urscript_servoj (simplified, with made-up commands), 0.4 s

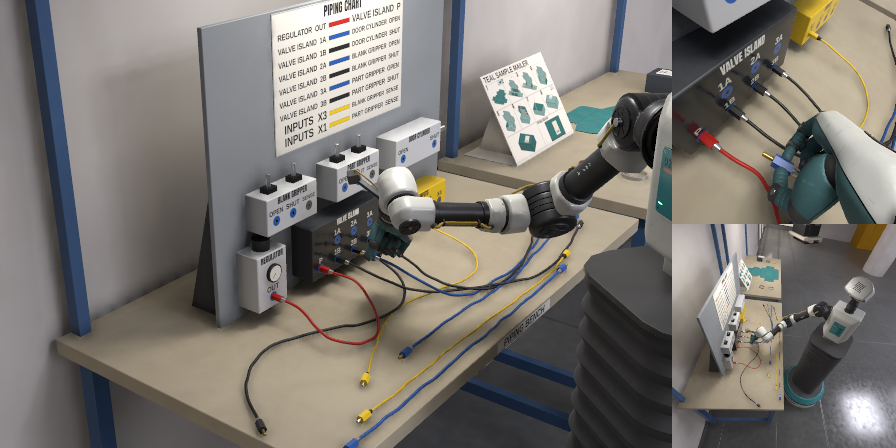R joints 6 42 95 13 -103 136, 389 -555 97, 40 -3 -92, -62 -75 -24, 2, tips 20 34 106, 18 57 108, 7 45 62, -11 44 56, -23 42 51. Torso joints 414. Base. Camera 909 1140 963, -23 -89 -40, -97 25 -1
servoj([0.0964, 0.7271, 1.6620, 0.2272, -1.7913, 2.3753])
rq_move(249)
set_thumb([0.020, 0.034, 0.106])
set_index([0.018, 0.057, 0.108])
set_middle([0.007, 0.045, 0.062])
set_ring([-0.011, 0.044, 0.056])
set_little([-0.023, 0.042, 0.051])
set_torso([0.414])
set_base([0.000, 0.000, 0.0000])

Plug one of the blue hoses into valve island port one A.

servoj([0.2610, 0.7491, 1.3884, 0.2573, -1.7778, 2.4037])
rq_move(255)
set_thumb([0.021, 0.048, 0.099])
set_index([0.020, 0.046, 0.102])
set_middle([0.007, 0.046, 0.062])
set_ring([-0.011, 0.044, 0.055])
set_little([-0.022, 0.042, 0.051])
set_base([0.000, 0.000, 0.0005])
